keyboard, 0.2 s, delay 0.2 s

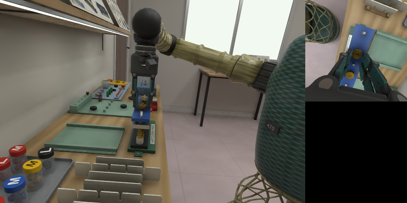R -20 179 572, 0 100 0, -100 0 0, 30. Base. Camera 315, 2 30 95, 100 -7 0

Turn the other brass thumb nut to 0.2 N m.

> d5 s14 x3
